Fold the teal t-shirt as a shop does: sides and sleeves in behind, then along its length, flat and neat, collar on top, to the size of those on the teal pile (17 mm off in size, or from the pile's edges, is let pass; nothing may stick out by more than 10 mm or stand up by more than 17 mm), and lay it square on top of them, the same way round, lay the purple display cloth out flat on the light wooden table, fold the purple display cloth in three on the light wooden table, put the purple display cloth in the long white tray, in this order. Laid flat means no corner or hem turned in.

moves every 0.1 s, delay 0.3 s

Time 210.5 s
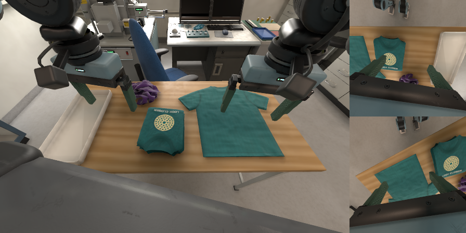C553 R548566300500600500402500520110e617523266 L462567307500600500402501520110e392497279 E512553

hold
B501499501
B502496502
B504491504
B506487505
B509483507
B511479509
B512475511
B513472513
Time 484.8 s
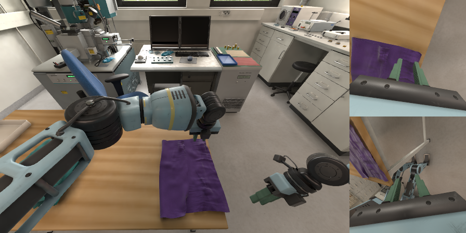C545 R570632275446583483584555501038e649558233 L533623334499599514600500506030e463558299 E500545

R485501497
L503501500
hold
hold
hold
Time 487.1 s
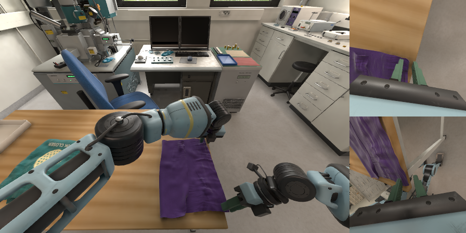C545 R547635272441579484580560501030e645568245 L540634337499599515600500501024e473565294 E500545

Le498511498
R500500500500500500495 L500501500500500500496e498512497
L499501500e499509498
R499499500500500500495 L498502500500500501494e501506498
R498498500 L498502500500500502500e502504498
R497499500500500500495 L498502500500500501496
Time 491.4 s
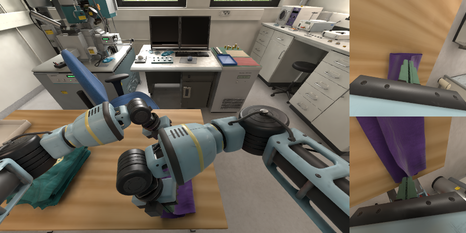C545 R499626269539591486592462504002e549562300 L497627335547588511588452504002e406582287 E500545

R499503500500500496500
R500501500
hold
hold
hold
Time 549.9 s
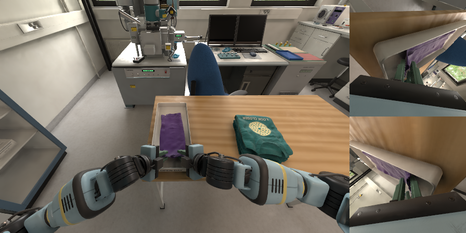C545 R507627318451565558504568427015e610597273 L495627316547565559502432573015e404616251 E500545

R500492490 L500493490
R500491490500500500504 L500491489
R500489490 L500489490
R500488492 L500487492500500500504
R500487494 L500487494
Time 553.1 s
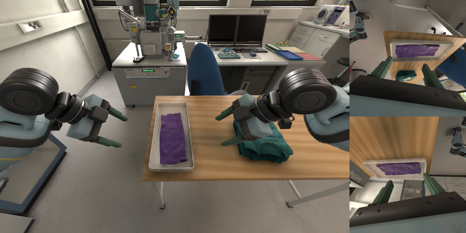C545 R542585317452585520505525403080e632565270 L460584314548585521502475597080e384585267 E500545

hold
hold
hold
hold
hold
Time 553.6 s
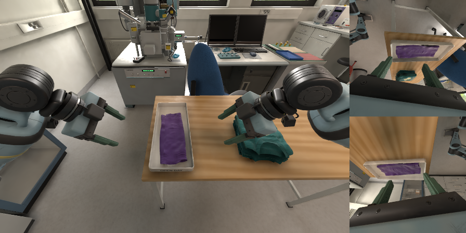C545 R542585317452586520505525403080e632565270 L460584314548585521502475597080e384585267 E500545

hold
hold
hold
hold
hold
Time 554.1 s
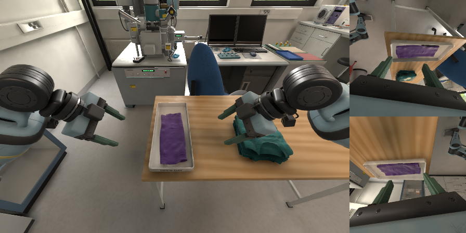C545 R542585317452586520505525403080e632565270 L460584314548585521502475597080e384585267 E500545

done
